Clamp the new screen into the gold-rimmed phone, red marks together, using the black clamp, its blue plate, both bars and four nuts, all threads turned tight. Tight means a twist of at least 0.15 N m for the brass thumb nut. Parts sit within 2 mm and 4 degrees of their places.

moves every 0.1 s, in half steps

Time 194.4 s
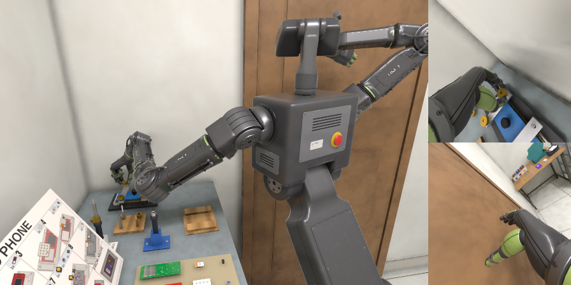C518 R628500531510515598597519487096t515488623i521606624m504606625r487607622l472604602e668491465 L398626499499600499598501478018t515469624i524437626m506436625r489458556l478458551e451592424

L504500497
L502506496
L501514498
L502516501
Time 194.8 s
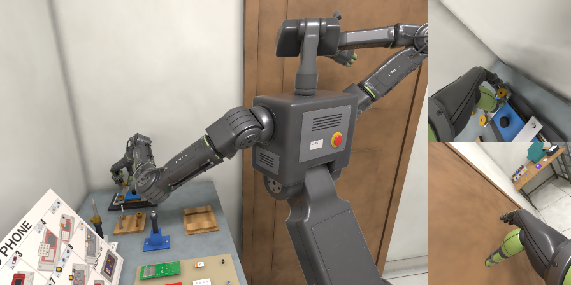C518 R628500531510515598597519487096t515488623i521606624m504606625r487607622l472604602e668491465 L398628499499600499598501479018t515469624i524437626m506436625r489458556l478458551e451592423

L502512501
L502508501
hold
hold
L503500499
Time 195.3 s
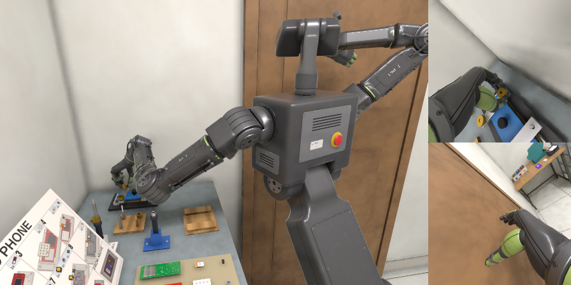C518 R628500531510515598597519487096t515488623i521606624m504606625r487607622l472604602e668491465 L398629499499600499598501479018t516469624i524436626m506436625r490458556l478458551e452593423

Le495492496
Le485476491
Le475462486
Le474456485
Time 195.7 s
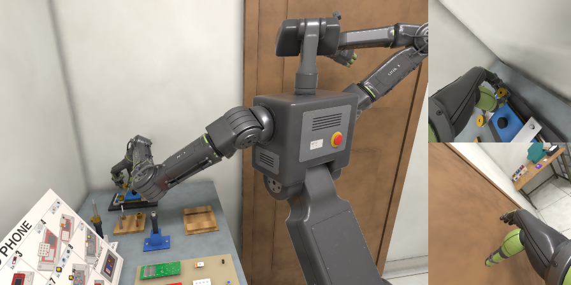C518 R628500531510515598597519487096t515488623i521606624m504606625r487607622l472604602e668491465 L398630499499600499598501479018t516469624i524436626m506436625r489458556l478458551e449588421

Le476456489
L501498498e477456492
Le478454494
Le482458496
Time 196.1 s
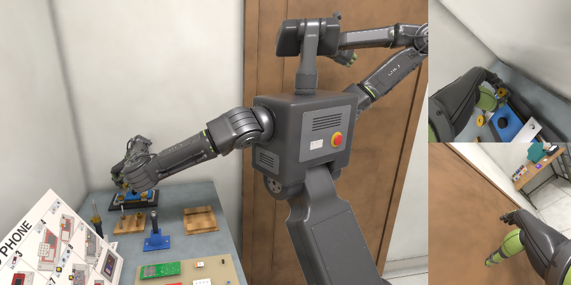C518 R628500531510515598597519487096t515488623i521606624m504606625r487607622l472604602e668491465 L399630499499600499598501478018t516469624i525436626m506436625r489458556l478458551e444579420

Le485462499
Le487462500
Le488464503
Le489466504
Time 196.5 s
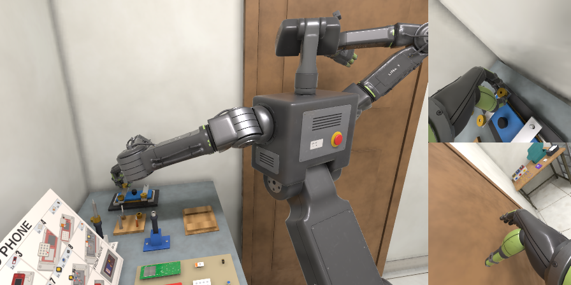C518 R628500531510515598597519487096t515488623i521606624m504606625r487607622l472604602e668491465 L399630499499600499598501478018t516469624i525436626m506436625r489458556l478458551e441571419

L501498498e490468507
Le491464505
Le492468507
Le493468506
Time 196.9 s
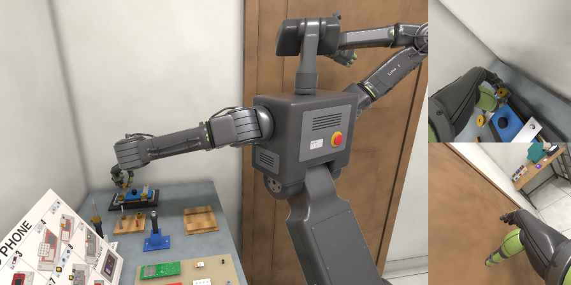C518 R628500531510515598597519487096t515488623i521606624m504606625r487607622l472604602e668490465 L399630499499600499598501478018t516469624i525436626m506436625r489458556l478458551e439563420

Le494466508
L499496497
Le497486505
hold
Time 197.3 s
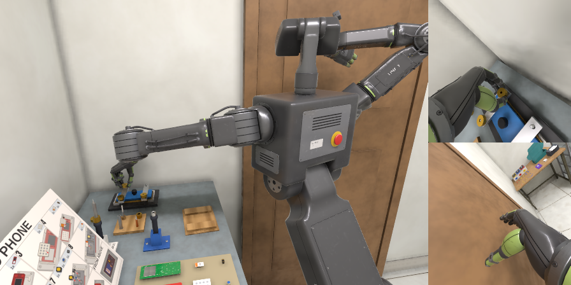C518 R628500531510515598597519487096t515488623i521606624m504606625r487607622l472604602e668491465 L399630499500600499598500478018t516469624i525436626m506436625r489458556l478458551e438558422

hold
hold
Lt500488497i498509497r500499500
L500498500500510500500t500485495i498510496m499507497
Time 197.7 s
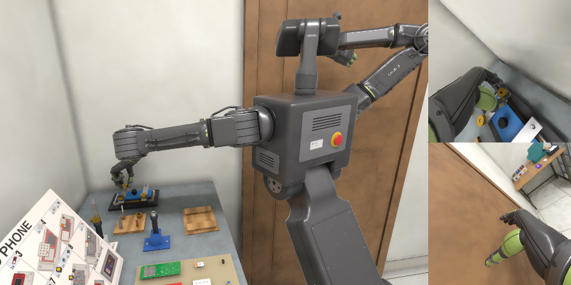C518 R628500531510515598597519487096t515488623i521606624m504606625r487607622l472604602e668491465 L399630499500600499597500477018t516469624i525436626m506437625r490457556l478458551e438558422

L500498500500528500500t500484495
L501498498500552500500
L501498498498574499500i498510497
L501498498498580499500e501484465
